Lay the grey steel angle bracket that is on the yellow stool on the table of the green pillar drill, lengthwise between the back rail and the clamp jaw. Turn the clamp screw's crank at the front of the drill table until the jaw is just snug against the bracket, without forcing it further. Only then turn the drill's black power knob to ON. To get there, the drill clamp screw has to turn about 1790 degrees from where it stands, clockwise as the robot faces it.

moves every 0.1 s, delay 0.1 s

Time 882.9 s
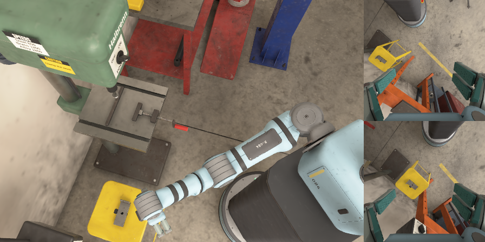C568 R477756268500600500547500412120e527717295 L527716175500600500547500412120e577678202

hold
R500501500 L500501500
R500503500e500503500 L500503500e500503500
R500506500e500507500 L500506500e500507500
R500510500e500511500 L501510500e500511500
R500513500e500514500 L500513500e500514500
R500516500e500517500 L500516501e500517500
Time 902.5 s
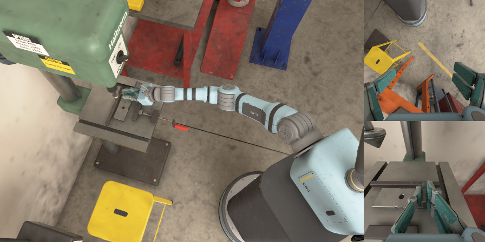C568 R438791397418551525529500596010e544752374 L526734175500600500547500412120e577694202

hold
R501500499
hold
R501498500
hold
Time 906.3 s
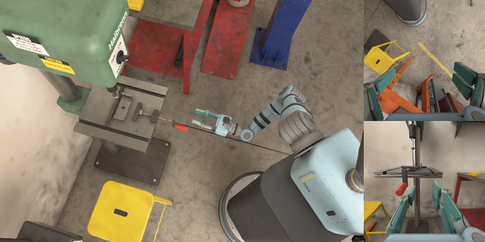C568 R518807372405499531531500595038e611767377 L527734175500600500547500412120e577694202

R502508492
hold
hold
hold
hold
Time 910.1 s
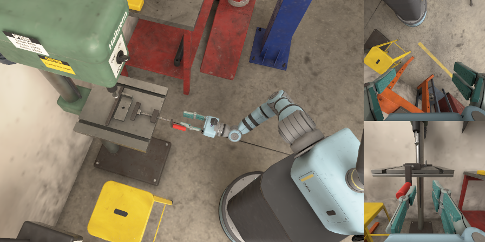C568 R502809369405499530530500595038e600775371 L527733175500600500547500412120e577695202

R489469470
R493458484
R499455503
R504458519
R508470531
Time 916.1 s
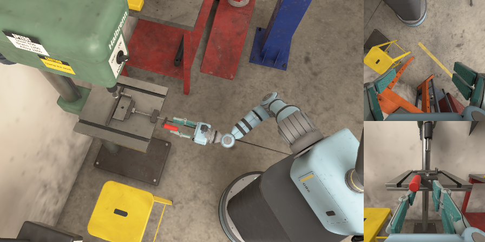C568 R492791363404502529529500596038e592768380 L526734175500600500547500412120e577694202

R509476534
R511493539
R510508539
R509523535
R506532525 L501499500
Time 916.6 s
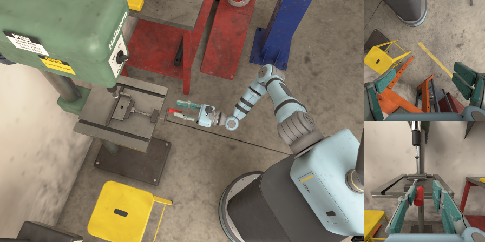C568 R497790381404500527527500596039e587750393 L526734175500600500547500412120e577694202

R503536511
R500536498
R497530489
R496522485 L499501500
R496515484
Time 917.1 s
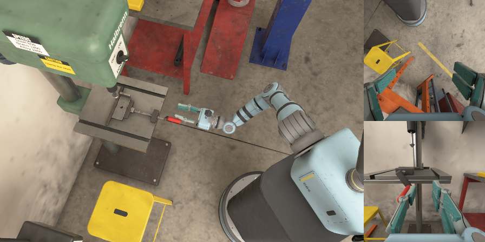C568 R496807379404499529529500596038e594768380 L527734175500600500547500412120e577694202

R496510486
R496506488
R497503491
R497501493
R498501495
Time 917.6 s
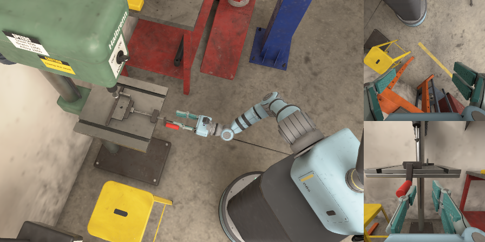C568 R495810374404500529529500596038e594773375 L527734175500600500547500412120e577694202

hold
hold
hold
R506500500
R512500499
R514500498
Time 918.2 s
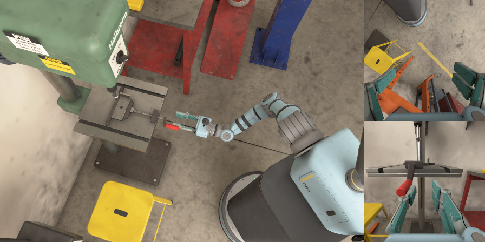C568 R497810374404500529529500596038e596772375 L527734175500600500547500412120e577694202

R513499498
R515497497499500502500 L501499500
R517492496496501504500
R512482496493502507500
R505471496489503510500
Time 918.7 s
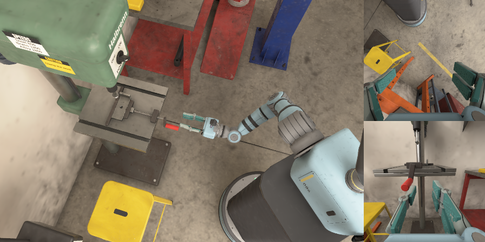C568 R505806372405497530530507595038e602771376 L527733175500600500547500412120e577694202

R493460497484504514500
R483453498480504517500
R476449499477504519500
R474449499476504519500
R473450498475504518500
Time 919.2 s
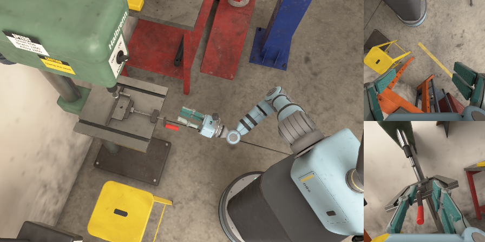C568 R498785371409486539530545584038e592768381 L527733175500600500547500412120e577694202

R472448497474504517500 L500500500
R472449497475503517500
R473450498475502517500
R474449498475501516500
R476448498475501515500
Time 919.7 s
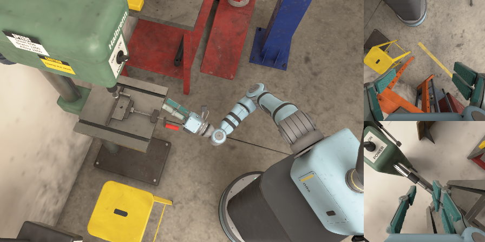C568 R482758370417481553513585551038e571763382 L527734175500600500547500412120e577694202

R478447498474501515500
R480446499474500515500
R483445500474499515500
R485444501474498515500
R488443502473498515500
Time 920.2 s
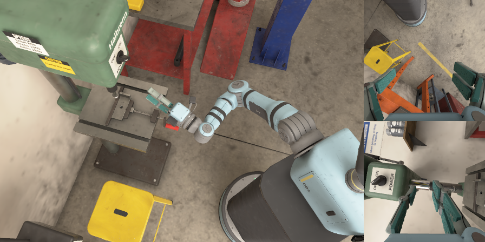C568 R470726369421489561485599499038e551751380 L527734175500600500547500412120e577694202

R491445503474497514500
R494445504474496514500
R497447505475496514500
R500452505478495513500
R502461504482496511500
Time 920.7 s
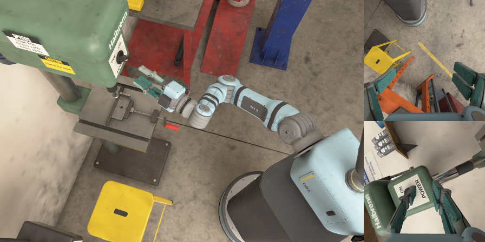C568 R467701371420498559467584457038e539737377 L527734175500600500547500412120e577694202

R503471504487497508500
R502481502492497506500
R501490501
hold
hold
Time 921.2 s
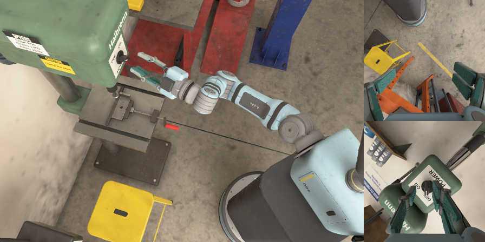C568 R468690373417500556461571441038e537732378 L527733175500600500547500412120e577694202

hold
hold
R497499501500500500493
R493499502499500500492
R489499503
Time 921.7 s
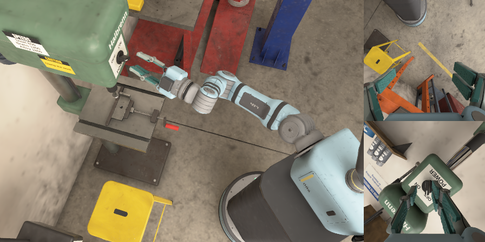C568 R466690374417500556461571441030e537733376 L527733175500600500547500412120e577694202

R486499504
R484499505
R485499504
R489499502
R493499501
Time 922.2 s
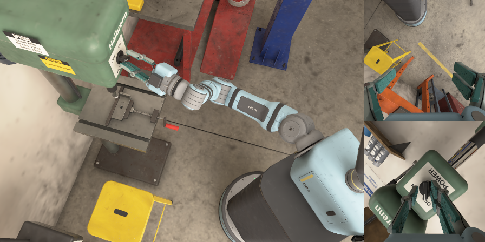C568 R458689376417501556461571441030e533735371 L527734175500600500547500412120e577694202

hold
hold
R499500501
R499500501501500500480
hold
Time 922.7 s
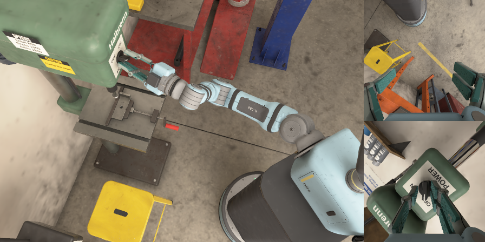C568 R458689376417500555461571442024e533735371 L527734175500600500547500412120e577694202

hold
hold
hold
hold
R500499502490501507494
R500499502479501514500
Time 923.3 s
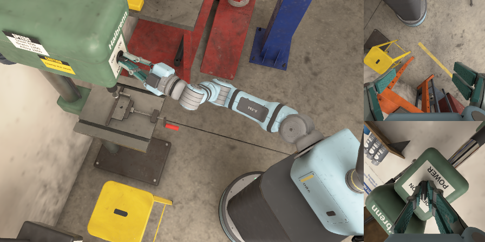C568 R458689375417501555457563435015e533735371 L527734175500600500547500412120e577694202

R501500502469501522500
R501500502461501528500
R501500501458501530500
R501500501456501530500
R501500501458502529500
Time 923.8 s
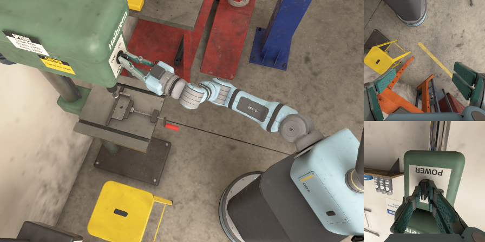C568 R458689376416501554446487417016e533735372 L527734175500600500547500412120e577694202

R501500501460502527500
R500500501466502523500
R500500501476501517500
R499500501486501510500
R499500501495501503504
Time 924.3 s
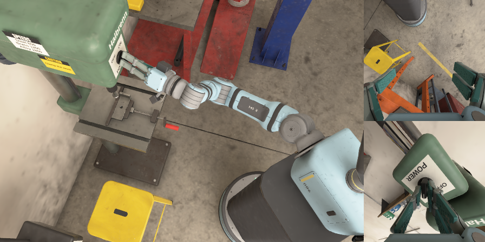C568 R458689376416500555461429441014e534735372 L527733175500600500547500412120e577694202

hold
hold
R498500501501501500500
hold
hold
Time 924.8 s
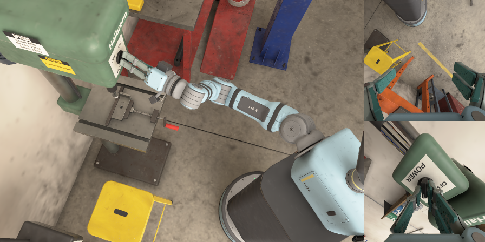C568 R458689376416500555461429441014e534735372 L527733175500600500547500412120e577694202

hold
hold
hold
hold
hold
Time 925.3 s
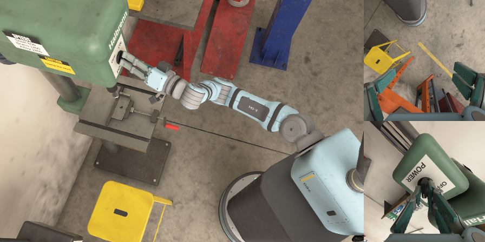C568 R458689376416500555461429441014e534735372 L527733175500600500547500412120e577694202

hold
hold
hold
hold
hold
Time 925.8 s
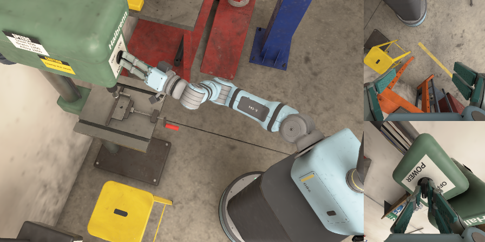C568 R458689376416500555461429441014e534735372 L527733175500600500547500412120e577694202

hold
hold
hold
hold
hold
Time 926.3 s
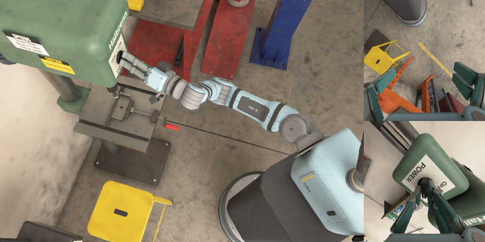C568 R458689376416500555461429441014e534735372 L527733175500600500547500412120e577694202

hold
hold
hold
hold
hold
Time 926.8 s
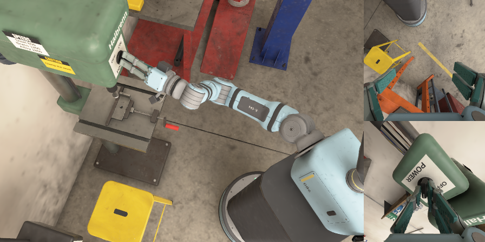C568 R458689376416500555461429441014e534735372 L527733175500600500547500412120e577694202

hold
hold
hold
hold
hold
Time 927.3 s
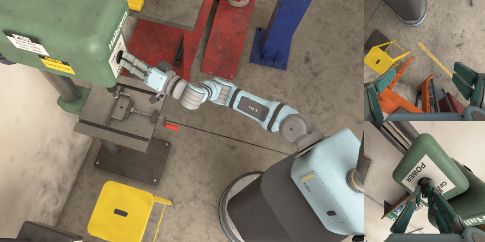C568 R458689376416500555461429441014e534735372 L527733175500600500547500412120e577694202

hold
hold
R499501500500500500500
hold
hold
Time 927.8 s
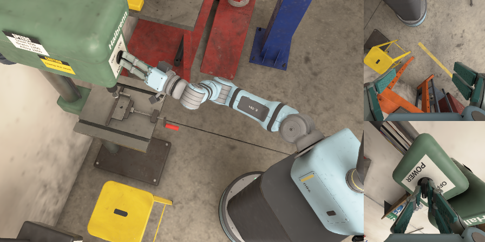C568 R459689376416500555462429441014e534735373 L527733175500600500547500412120e577694202

hold
R499500500500500500500
hold
hold
hold
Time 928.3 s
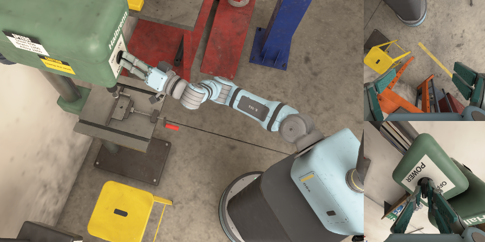C568 R459689376416499555462428441014e534735373 L527733175500600500547500412120e577694202

R499500500500500500526
hold
hold
hold
hold
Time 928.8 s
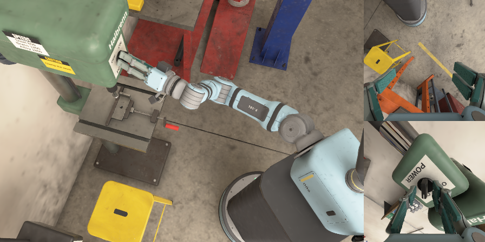C568 R458689376416499555462428441040e534735373 L527734175500600500547500412120e577694202

hold
R501500500
R506500498501501499500
R512500496501501499504
R521500490
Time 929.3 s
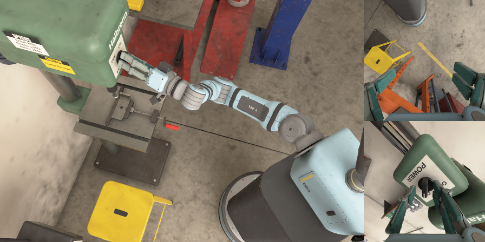C568 R461689375417500555461429441040e534735373 L527734175500600500547500412120e577694202

R529501482500501499508
R531500472
R529500463
R524500458
R520500458500501500500
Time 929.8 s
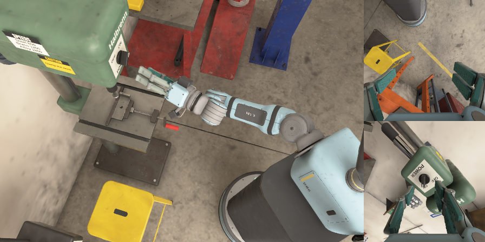C568 R477690356416500555461429441048e527743355 L527733175500600500547500412120e577694202

R515501466
R511500478500501500503
R507500490500501500503
hold
hold
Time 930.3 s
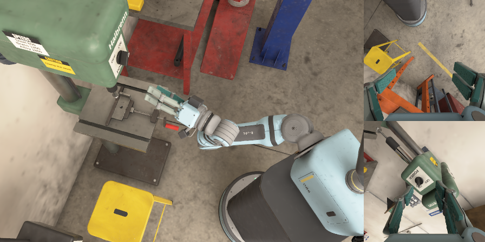C568 R481690348417500555461430441051e524747332 L527734175500600500547500412120e577694202

hold
hold
hold
hold
hold
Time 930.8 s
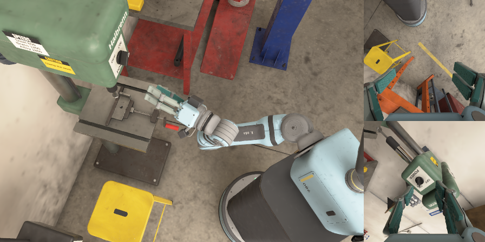C568 R481690348417500556460430441051e524748332 L527734175500600500547500412120e577694202

hold
hold
hold
hold
hold
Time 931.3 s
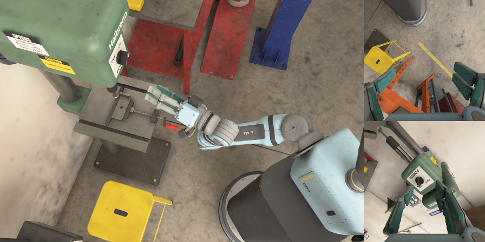C568 R481690348417500556460430441051e524748332 L527734175500600500547500412120e577694202

hold
hold
hold
hold
hold
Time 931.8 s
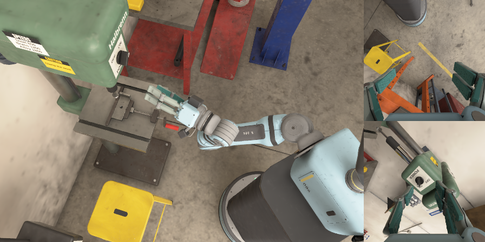C568 R481690348417500556460430441051e524748332 L527734175500600500547500412120e577694202

hold
hold
hold
hold
hold
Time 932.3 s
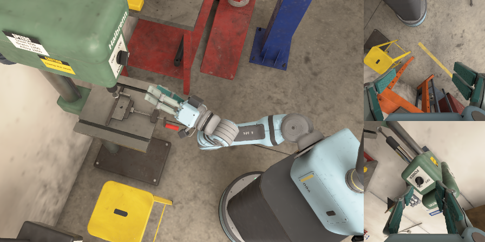C568 R481690348417500556460430441051e524748332 L527734175500600500547500412120e577694202

hold
hold
hold
hold
hold
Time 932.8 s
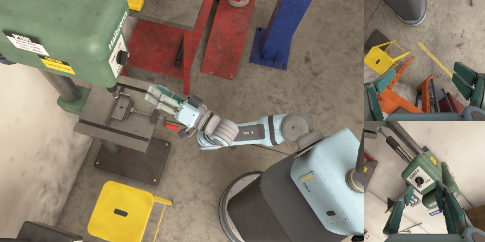C568 R481690348417500556460430441051e524748332 L527734175500600500547500412120e577694202

hold
hold
hold
hold
hold
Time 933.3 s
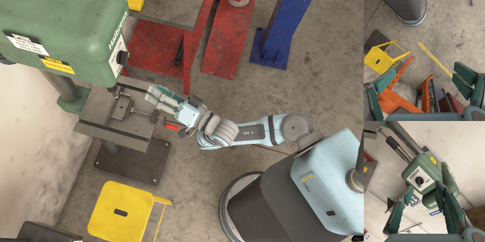C568 R481690348417500556460430441051e524748332 L527734175500600500547500412120e577694202

hold
hold
hold
hold
hold
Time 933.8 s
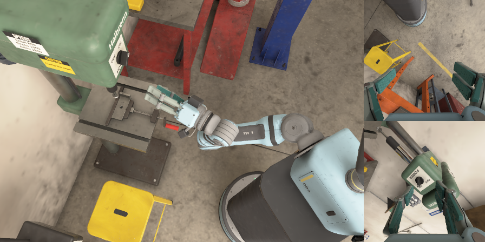C568 R481690348417500556460430441051e524748332 L527734175500600500547500412120e577694202

done
